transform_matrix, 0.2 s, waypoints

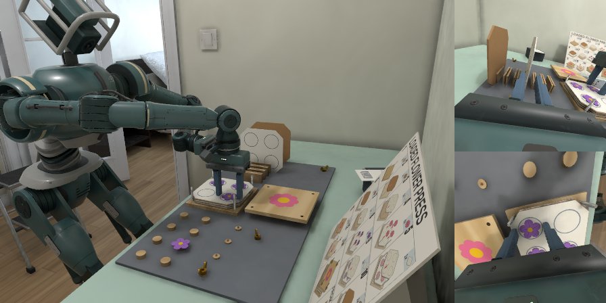R 589 -47 810, 0 0 -100, -100 0 0, 52. L 478 217 843, 100 -1 0, -1 -100 1, 19. Base. Camera 959 -818 1232, -41 85 -33, 91 42 -4
right matrix: 0.003 -1.000 0.002 0.589 -1.000 -0.003 -0.004 -0.047 0.004 -0.002 -1.000 0.810; gripper: 0.052
left matrix: -0.002 -0.012 1.000 0.478 0.007 -1.000 -0.012 0.217 1.000 0.007 0.002 0.843; gripper: 0.019
base: 0.000 0.000 0.000

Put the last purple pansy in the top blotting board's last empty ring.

right matrix: 0.005 -1.000 -0.003 0.589 -1.000 -0.005 0.006 -0.048 -0.006 0.003 -1.000 0.821
left matrix: -0.001 -0.012 1.000 0.478 0.007 -1.000 -0.012 0.216 1.000 0.007 0.002 0.843
base: 0.000 0.001 0.000
